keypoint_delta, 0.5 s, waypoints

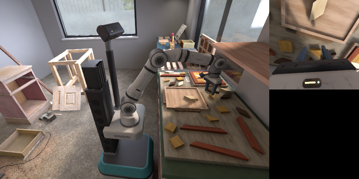R 506 535 768, 5 100 1, -24 0 97, 52. Base. Camera 630, -3 54 84, 100 5 0

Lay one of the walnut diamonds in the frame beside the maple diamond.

R634517501541498530485498503 B500500500
